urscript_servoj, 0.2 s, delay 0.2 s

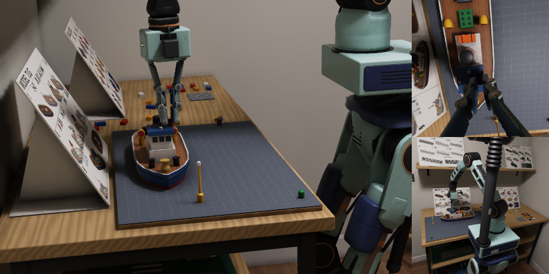R joints -27 38 -10 95 8 48 94, 526 176 963, 0 0 -100, -99 -16 0, 11. Torso joints 416. Base. Camera 646 1596 1321, -13 -95 -28, -99 15 -4
servoj([-0.4654, 0.6620, -0.1692, 1.6630, 0.1390, 0.8301, 1.6443])
rq_move(235)
set_torso([0.416])
set_base([0.000, 0.000, 0.0000])

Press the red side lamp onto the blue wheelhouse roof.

servoj([-0.4584, 0.6870, -0.1663, 1.6571, 0.1433, 0.8125, 1.6373])
rq_move(255)
